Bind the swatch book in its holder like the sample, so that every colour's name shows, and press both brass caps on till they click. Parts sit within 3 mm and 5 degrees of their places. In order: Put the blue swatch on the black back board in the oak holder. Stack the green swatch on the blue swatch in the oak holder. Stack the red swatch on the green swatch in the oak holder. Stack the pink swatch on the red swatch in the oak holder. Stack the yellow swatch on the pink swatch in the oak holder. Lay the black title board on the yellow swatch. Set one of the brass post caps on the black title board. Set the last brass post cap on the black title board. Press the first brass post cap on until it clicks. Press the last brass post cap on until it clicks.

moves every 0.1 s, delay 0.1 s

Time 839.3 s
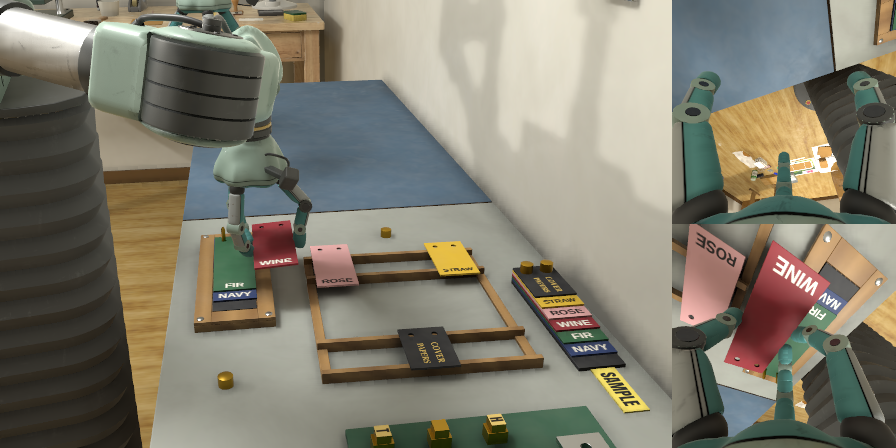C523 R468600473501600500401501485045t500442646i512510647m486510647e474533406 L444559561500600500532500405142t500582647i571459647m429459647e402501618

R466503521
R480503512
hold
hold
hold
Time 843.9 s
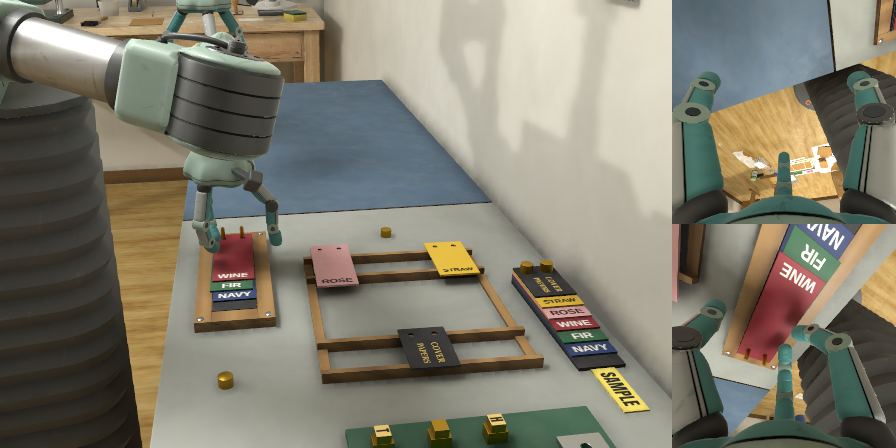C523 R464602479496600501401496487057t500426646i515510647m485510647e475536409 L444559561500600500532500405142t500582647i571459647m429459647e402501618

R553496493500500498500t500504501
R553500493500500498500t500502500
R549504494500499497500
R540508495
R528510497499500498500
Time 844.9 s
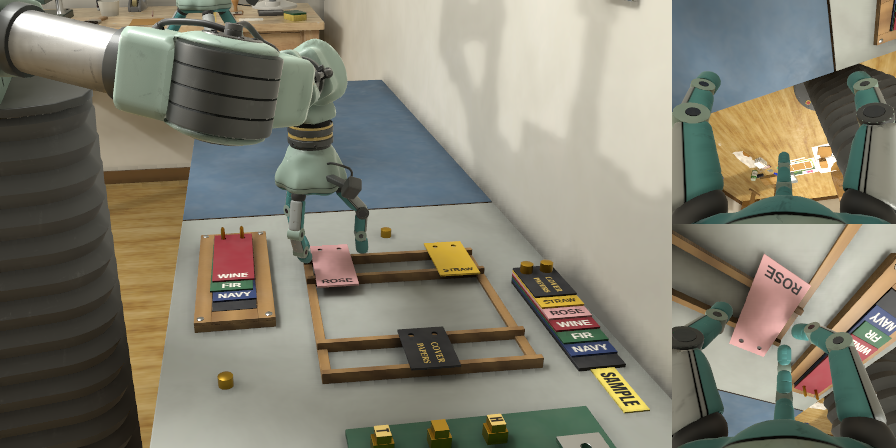C523 R492605476499600500401499487056t500430647i516509647m484510647e475534409 L444559561500600500532500405142t500582647i571459647m429459647e402501618

hold
R499506499500500499500t500499500
R499512498
R499516498
R499514499
R499508500
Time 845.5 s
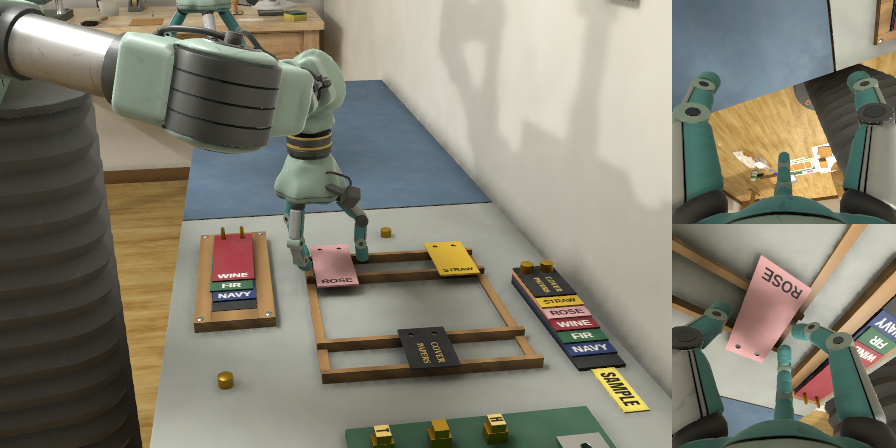C523 R492610476500600500401500487056t500429647i516509647m484510647e475537409 L444559561500600500532500405142t500582647i571459647m429459647e402501618

hold
Ri501501500
Ri502501500
Ri503501500
Rt500508501i502501500m502498500
Ri498499500
Rm503498500
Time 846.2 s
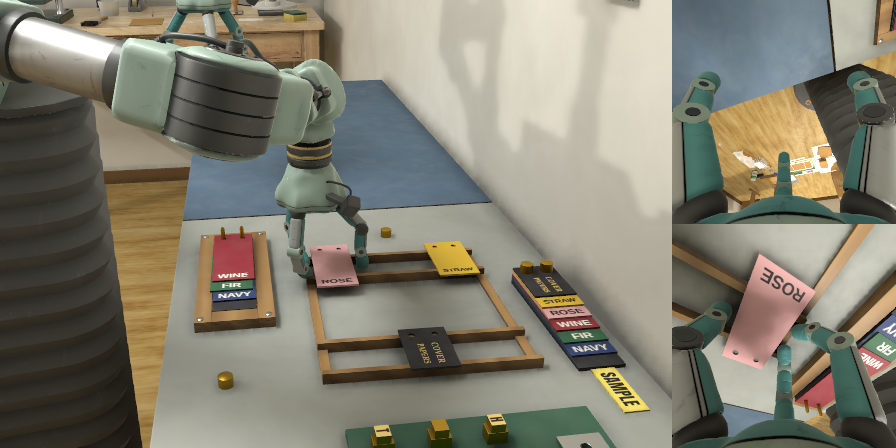C523 R492611476500600500401500487055t500431647i517510646m484510647e475537409 L444559561500600500532500405142t500582647i571459647m429459647e402501618

Rt500505500m503498499
Rt500504500i499499500m504498499
Rt500504499m504498498
Rt500505500m504497498
Rt500506500
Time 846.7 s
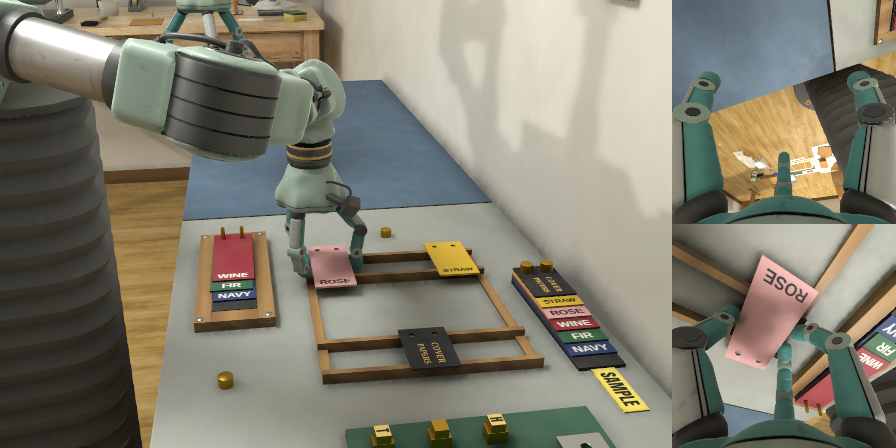C523 R492611476500600500401500487046t500439647i515509646m488508647e475537409 L444559561500600500532500405142t500582647i571459647m429459647e402501618

Rt500508500
Rt500509500i499499500
Rt500509500
Rt500509500
hold
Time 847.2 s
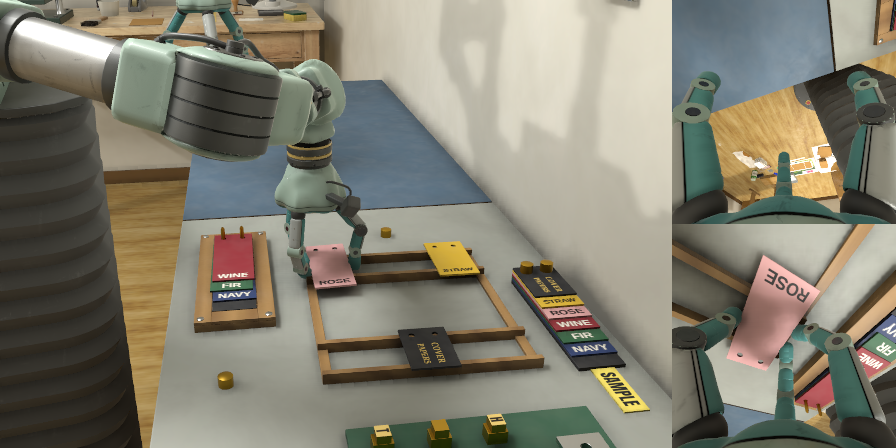C523 R492611476500600500401500487044t500441647i515510647m490510646e475537409 L444559561500600500532500405142t500582647i571459647m429459647e402501618

hold
R499487500
R496476500
R484469502
R468471505500499500500
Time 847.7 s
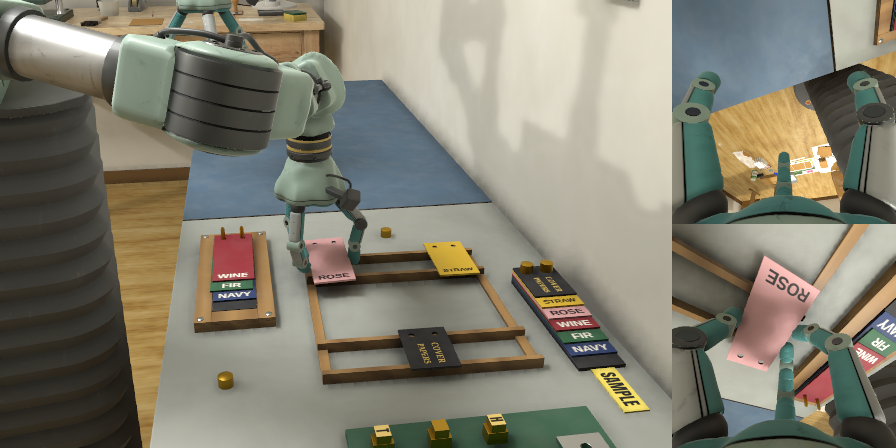C523 R491606476500600500401500487044t500442647i515510647m490510647e475534408 L444559561500600500532500405142t500582647i571459647m429459647e402501618

R454481508
R445491510500499500500
R442498511500499500500
R444500510
R453502508500499500500
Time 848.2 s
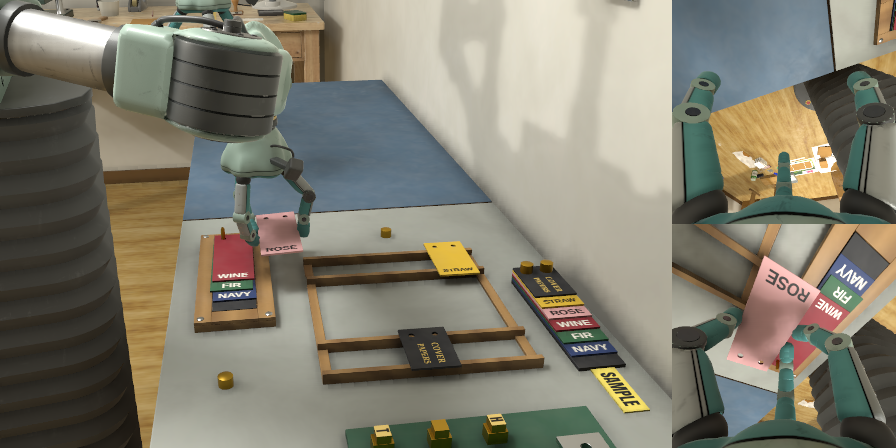C523 R471600479501600500401501486044t500442647i515510647m490510647e476533409 L444559561500600500532500405142t500582647i571459647m429459647e402501618

R464504506e503508515
R479503503e502504509
hold
hold
hold
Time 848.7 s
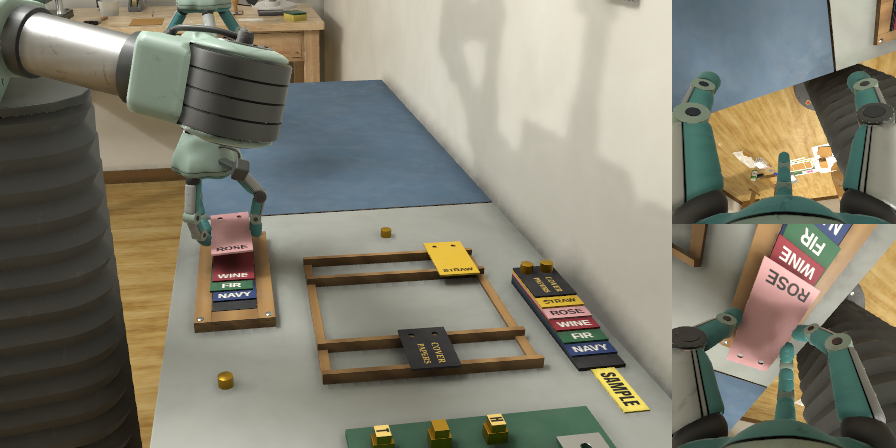C523 R457602481501600500401501485044t500442647i515510647m490510647e477536415 L444559561500600500532500405142t500582647i571459647m429459647e402501618

hold
R500501502498501502500
R500504504496502504500
R500506504496502503500
R499506502
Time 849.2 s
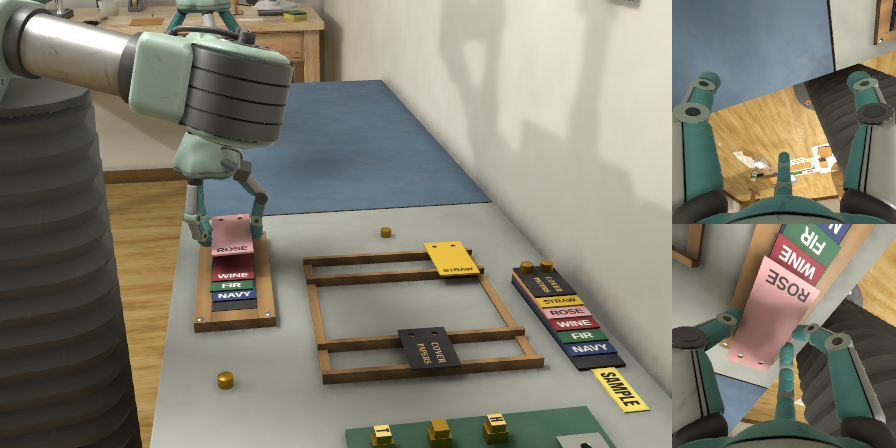C523 R457603482498600497401497486044t500442647i515510647m490510647e478537417 L444559561500600500532500405142t500582647i571459647m429459647e402501618

R499506499
R499506499
R498509499500502500500
R498512500500504500500
R498509500
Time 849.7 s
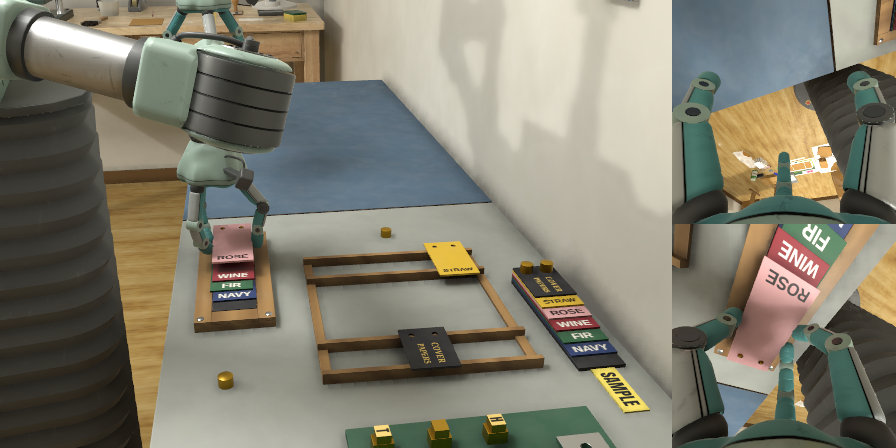C523 R457606482497600496401497488044t500442647i515510647m490510647e477539418 L444559561500600500532500405142t500582647i571459647m429459647e402501618

hold
R498500500
hold
hold
Rt500493499i500501500m498501500
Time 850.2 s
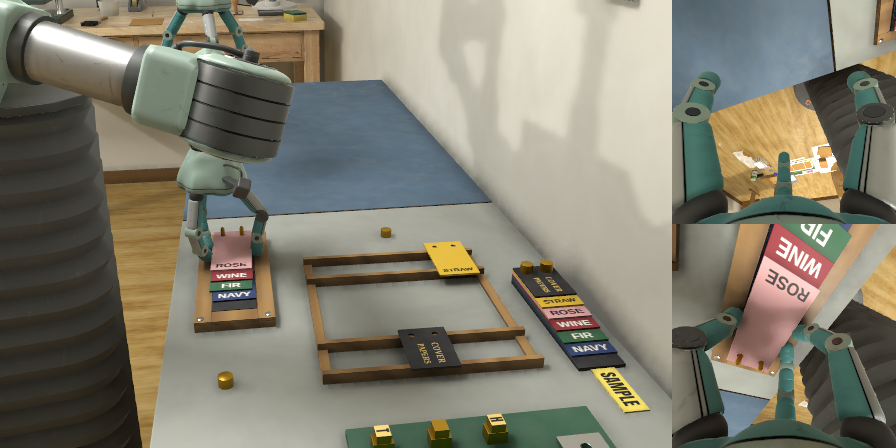C523 R457609483497600496401497490044t500442647i515510647m490510646e477541418 L444559561500600500532500405142t500582647i571459647m429459647e402501618

Ri500501500
Rt500493499i500499500
Rt500495500i500499500m498501500
Rt500499500i501499500m497500500
Rt500500501m496499500
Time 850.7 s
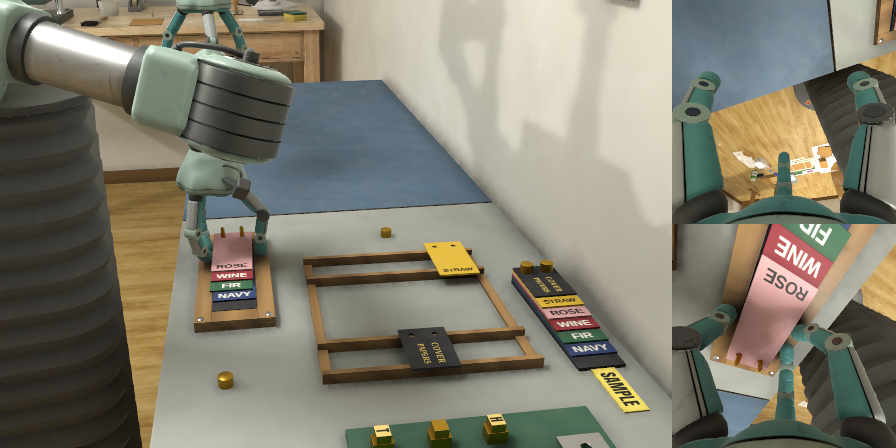C523 R456609483497600496401497490051t500434646i515510647m487511646e477541418 L444559561500600500532500405142t500582647i571459647m429459647e402501618

Rt500500501i501500500
hold
Rt500498500
Rt500498500
Rt500498500
Rt500498500
Rt500498500
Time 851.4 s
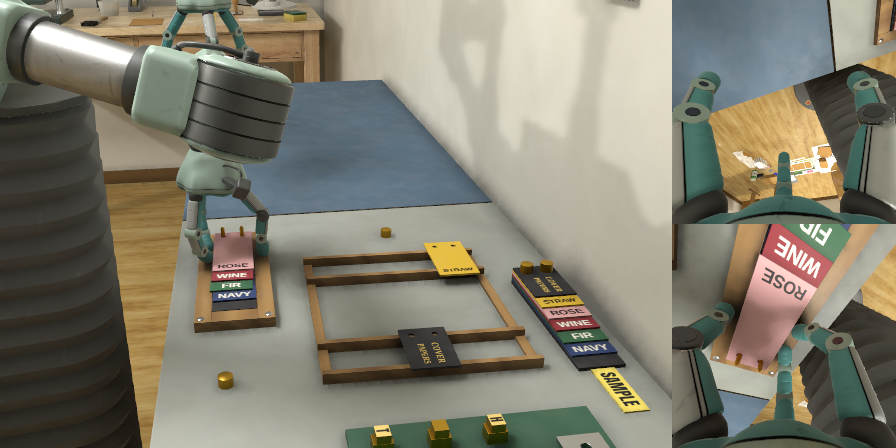C523 R456609483497600496401497490055t500431647i516510647m484510646e477541418 L444559561500600500532500405142t500582647i571459647m429459647e402501618

R500497499
R502487499
R508477499
R526477499
R545484499501500500500
R558493498
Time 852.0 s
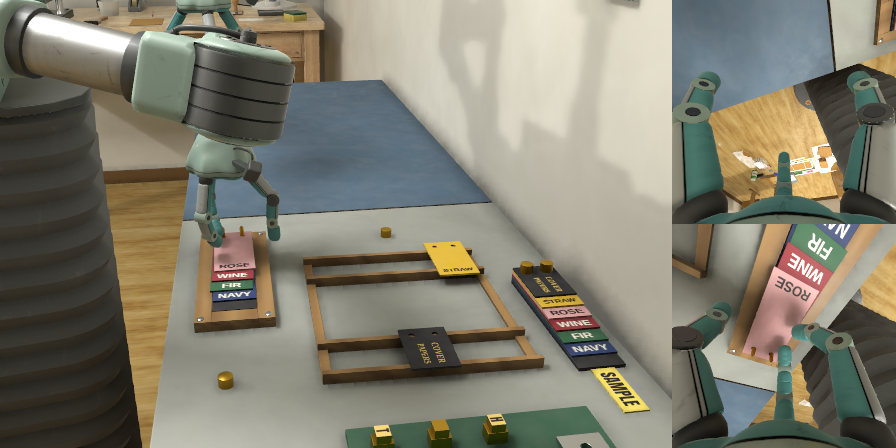C523 R463602482497600496401497490056t500430647i516510647m484510646e477536417 L444559561500600500532500405142t500582647i571459647m429459647e402501618

R562497498501499499500m499499500
R563499498501499499500
R562499498501499498500
R562498498
R562498499501499498500
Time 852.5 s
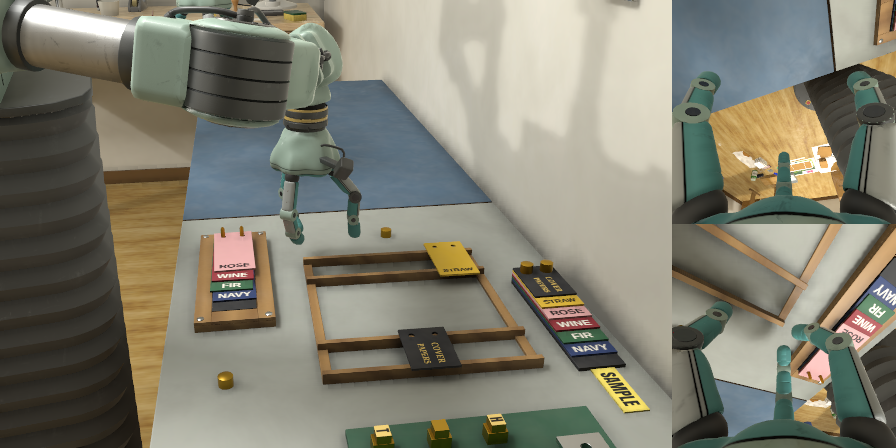C523 R495601482498600498401497489056t500430647i516510647m483509646e478531416 L444559561500600500532500405142t500582647i571459647m429459647e402501618

R562498499
R562499498502499499500
R561500498
R558503498501499498500
R548507499
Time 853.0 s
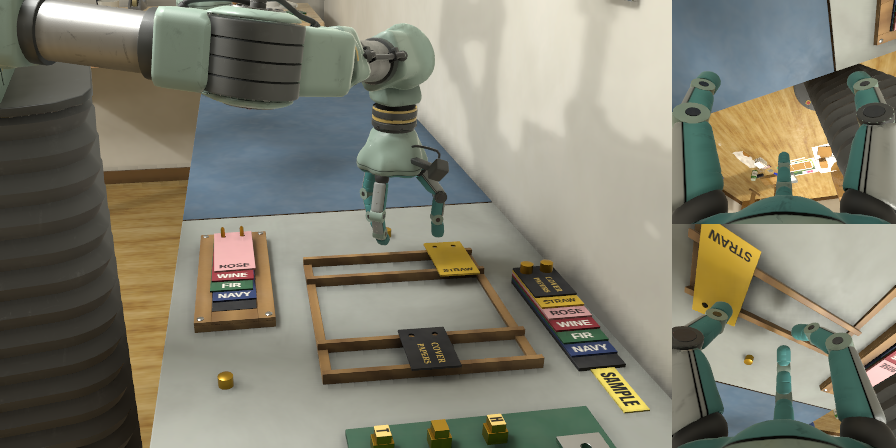C523 R524602482498600500401498488056t500430647i516510647m483509646e481530429 L444559561500600500532500405142t500582647i571459647m429459647e402501618

R534511499501500498500
R518509499
hold
hold
hold
